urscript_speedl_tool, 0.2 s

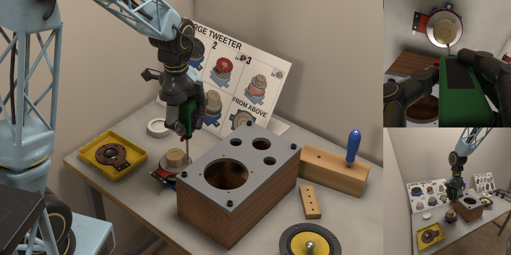R -34 905 1088, 8 100 3, 47 -7 88, 36, tips 0 -21 176, 30 22 179, 0 38 179, -30 17 179. Camera 1125, -1 65 76, 100 2 0

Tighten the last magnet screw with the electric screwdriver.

speedl(in_tool([0.003, 0.000, 0.030, 0.00, 0.00, 0.00]), a=5)
rq_move(221)
set_thumb([0.000, 0.000, 0.000])
set_index([0.000, 0.000, 0.000])
set_middle([0.000, 0.000, 0.000])
set_ring([0.000, 0.000, 0.000])
